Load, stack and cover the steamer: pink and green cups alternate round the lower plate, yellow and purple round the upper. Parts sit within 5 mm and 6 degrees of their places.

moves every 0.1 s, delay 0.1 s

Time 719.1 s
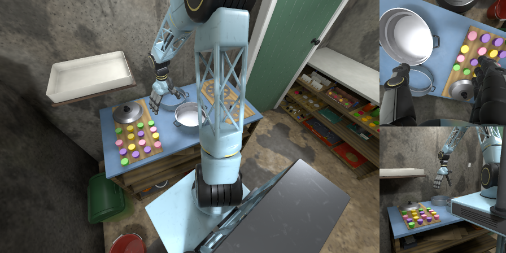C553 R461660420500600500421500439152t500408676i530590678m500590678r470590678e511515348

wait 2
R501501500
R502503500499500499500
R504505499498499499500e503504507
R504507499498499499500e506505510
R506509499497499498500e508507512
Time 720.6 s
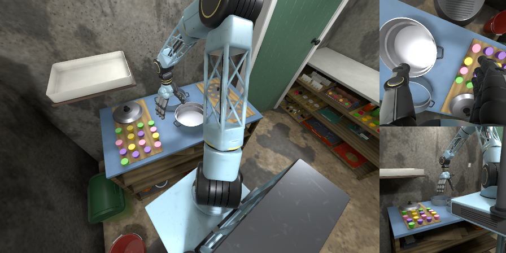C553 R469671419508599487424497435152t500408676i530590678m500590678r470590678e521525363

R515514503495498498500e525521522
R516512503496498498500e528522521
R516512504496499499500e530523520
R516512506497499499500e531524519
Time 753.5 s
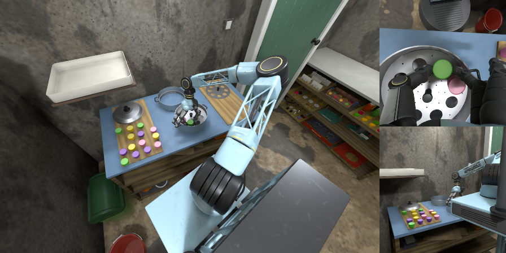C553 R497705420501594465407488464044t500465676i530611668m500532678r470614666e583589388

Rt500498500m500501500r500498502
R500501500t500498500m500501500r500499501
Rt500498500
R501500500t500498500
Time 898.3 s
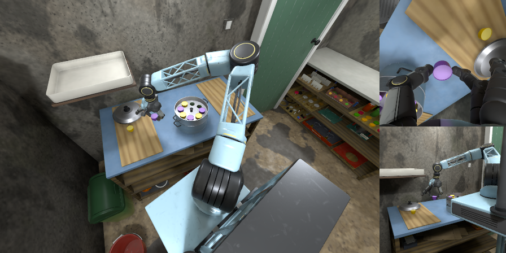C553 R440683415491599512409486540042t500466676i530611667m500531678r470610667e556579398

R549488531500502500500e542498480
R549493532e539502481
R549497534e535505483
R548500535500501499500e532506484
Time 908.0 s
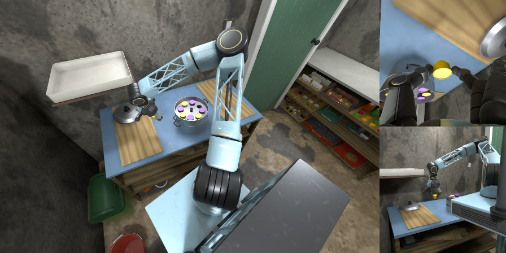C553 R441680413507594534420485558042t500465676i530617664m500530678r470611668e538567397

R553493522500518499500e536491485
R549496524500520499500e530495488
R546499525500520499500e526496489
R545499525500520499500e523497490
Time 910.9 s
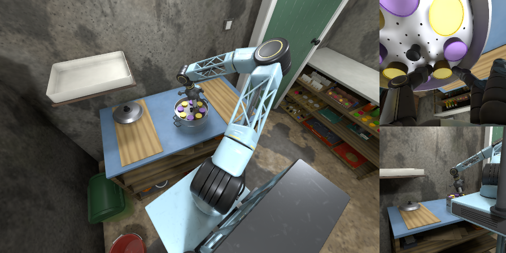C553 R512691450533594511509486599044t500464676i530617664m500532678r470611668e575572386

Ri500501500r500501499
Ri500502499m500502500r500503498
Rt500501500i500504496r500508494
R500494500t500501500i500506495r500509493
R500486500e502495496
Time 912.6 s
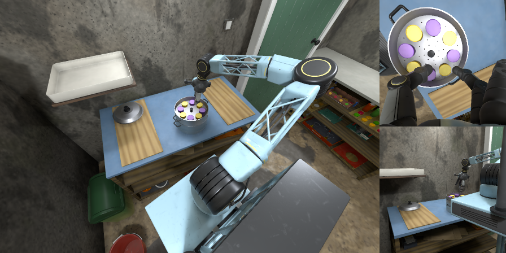C553 R507672445480597512501488599047t500464676i530622659m500534678r470624657e607580364

R496496494498494520500e529549484
R496497494497494520500e525552486
R495496495496494520500e521553488
R495496495496495519500e516555491
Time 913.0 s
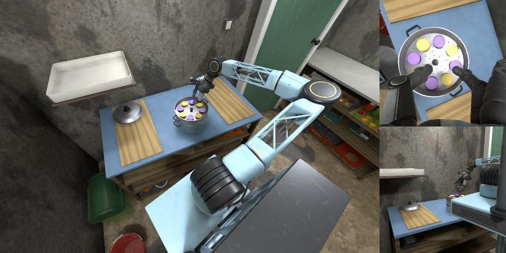C553 R505670442454589506496491600047t500464676i530622659m500534678r470624657e619599357

R495496495496495519500
R495497494496494518500
R496498496497495515500
R497498497498497511500
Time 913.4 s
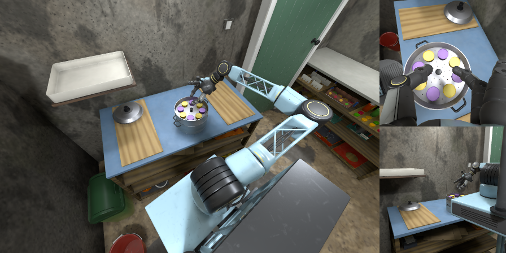C553 R503668440433574497490494599047t500464676i530622659m500534678r470624657e624620354

R498499498499498506500
R499500499499499503500
hold
hold
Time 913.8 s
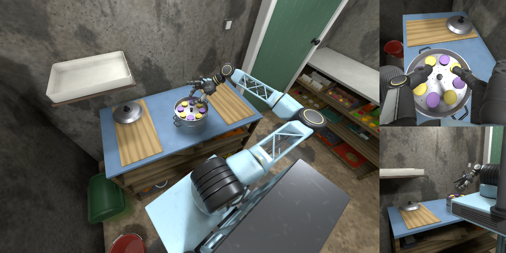C553 R502667439425566494487495599047t500464676i530622659m500534678r470624657e625628353

hold
R493501500t500503500i500503498m500496500
R484501500i500502498m500495499e494503509
R469503501t500513497i500499501m500480494r500497503
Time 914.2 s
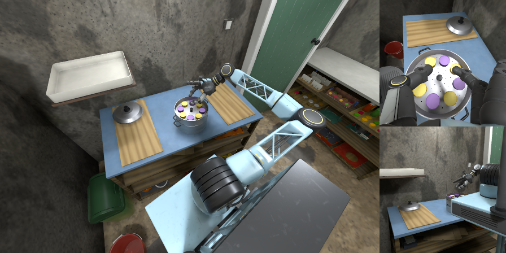C553 R500667439425566494487495599044t500464676i530623658m500532678r470624657e624629353

R457505503t500502500i500501499m500499500r500500499
R447506504t500507498i500499501m500491498r500499501e478495531
R442505504t500497501i500501499m500509503r500502498e473498534
R441505503i500503497e471498535
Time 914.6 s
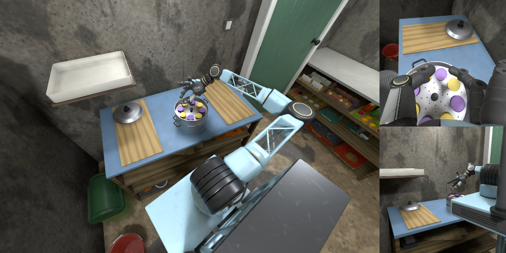C553 R482669440425566493487496599029t500471675i530622659m500523676r470624658e618627363

R440505503m500507502e469494534
R441509503t500498501r500502498e468497533
R441508504r500504496e465495533
R443516504r500504496e463500532
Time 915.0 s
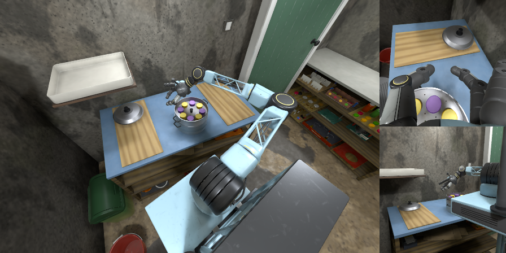C553 R458672442425566493487496599038t500468676i530622659m500529678r470622660e605626378

R444519504e462504530
R448527504r500504496
R451534504r500503497
R455538504e465516521
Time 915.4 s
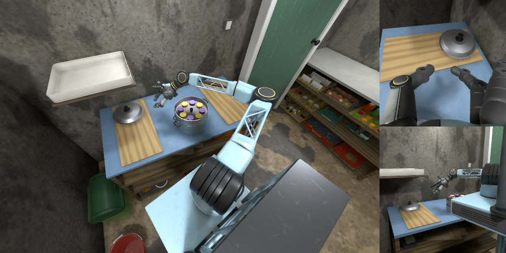C553 R435681443425566492486496599038t500468676i530622659m500530678r470622660e589628390

R457540505e465519519
R456538508e461519519
R452533512e457516519
R449525516r500503497e451515519
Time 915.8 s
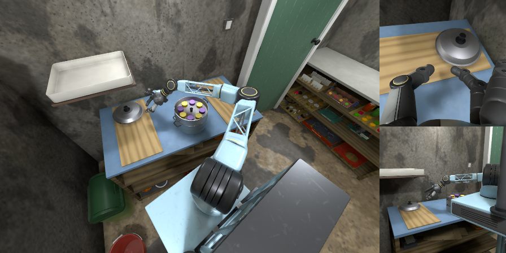C553 R417696446425566492486496599038t500468676i530622659m500530678r470621660e573635399

R448519520e448511518
R447511524e445510516
R447507526r500503497e443508514
R452503525e447505511
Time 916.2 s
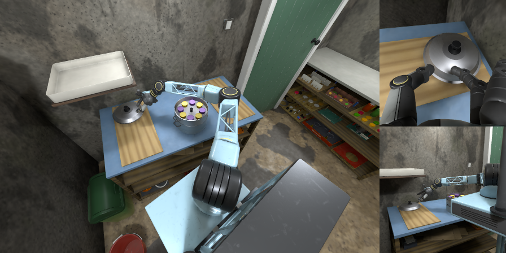C553 R395704454425566492486496599038t500468676i530622659m500530678r470620661e552641406

R460502521e454503508
R472501515r500503497
R483501510
R492500506r500503497
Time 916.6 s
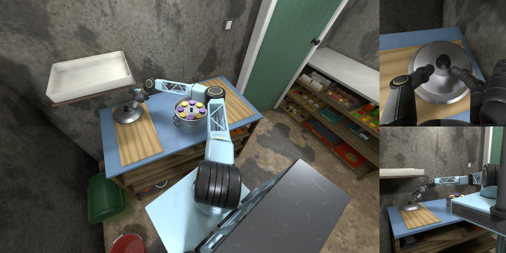C553 R381705462425566492486496599038t500468676i530622659m500530678r470618662e532643410

Rr500507494
R499500502
R500500501
Rr500503497
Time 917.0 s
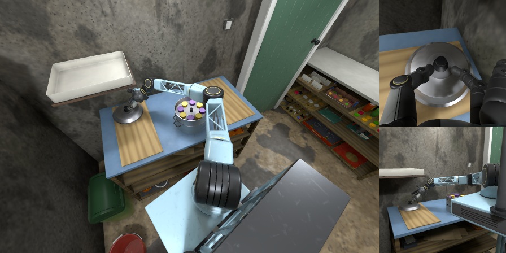C553 R379705463425566493487496599038t500468676i530622659m500530678r470623659e530643410

hold
R500500500
R496501499
R492503498
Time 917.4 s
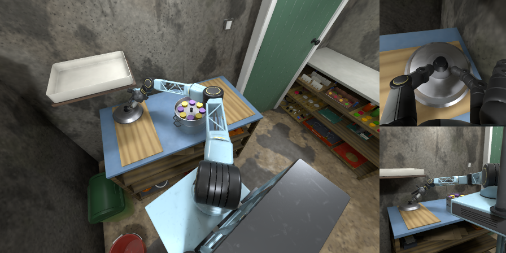C553 R379705463425566493487496599038t500468676i530622659m500530678r470624657e530643410

R486505496
R483507495
R485509495
R490509498e491508499
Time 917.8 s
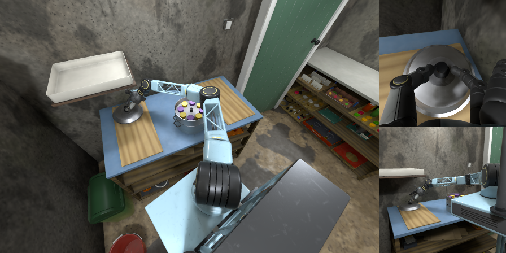C553 R373707461425566493487496599038t500468676i530622659m500530678r470625657e525643411

R494508499
R496507499
hold
R500502500
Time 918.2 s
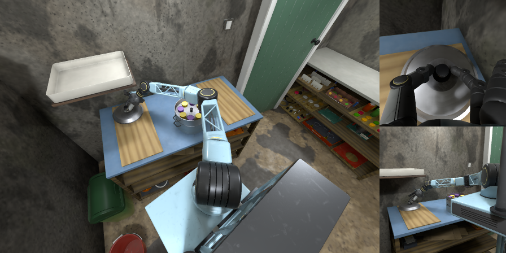C553 R371711461425566493487496599038t500468676i530622659m500530678r470625657e522646410

hold
Rt500504500i500502498m500496500
Rt500505500m500495500
Rt500505500m500495500
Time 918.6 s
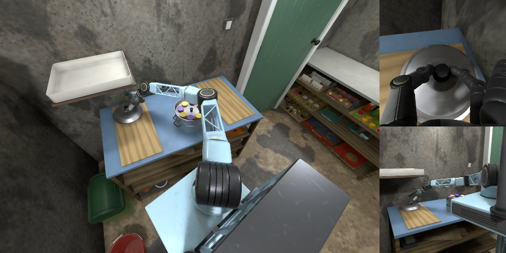C553 R371711461425566493487496599036t500469676i530622659m500528678r470625657e522646410

Rt500505500m500495500
Rt500501500m500499500
Rt500511496i500501499m500482493r500496503
Rt500522491i500498502m500466484r500493506
Rt500530486i500494505m500456476r500493506
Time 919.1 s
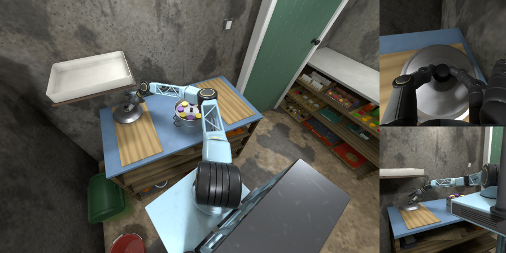C553 R371711461425566493487496599026t500473676i530621661m500523677r470622659e522646410

R500495500i500492506m500458477r500492506
R501489500t500529487i500491506m500457477r500492506
R511485502i500493505r500492506
R528485505i500492505r500492505e527495499
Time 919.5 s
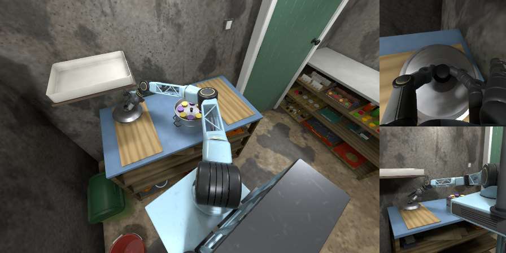C553 R371709461425566493487496599024t500475674i530611668m500522677r470613666e522645410

R545488509i500492505r500492505e540497497
R555492510r500492505e547501494
R557491510i500495503r500492505e548500492
R557487510i500496502r500492504e546498491
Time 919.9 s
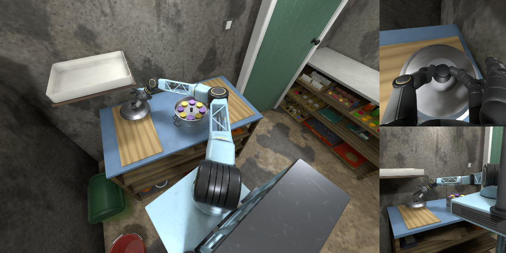C553 R389705464425566494488495599024t500475674i530604672m500522677r470604672e537643409

R553476508e543491491
R546465505
R537455502i500497501r500497501
R527447500e524473495
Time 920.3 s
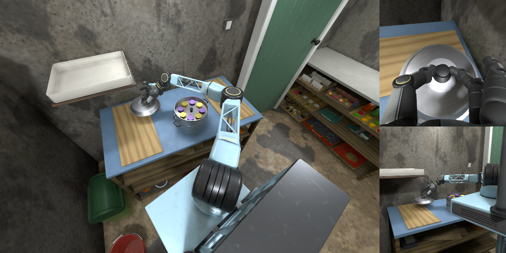C553 R410694467425566494488495599024t500475674i530600674m500522677r470597675e554640406

R524445497i500497501
R526447496i500497501
R535453494e529477489
R545465491e537486484
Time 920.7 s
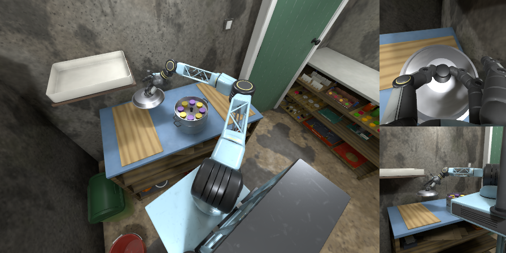C553 R421672466425566494488495599024t500475674i530596676m500522677r470595676e565628403

R553479490e543495479
R557491489e545501476
R558496489e544504474
R559501489
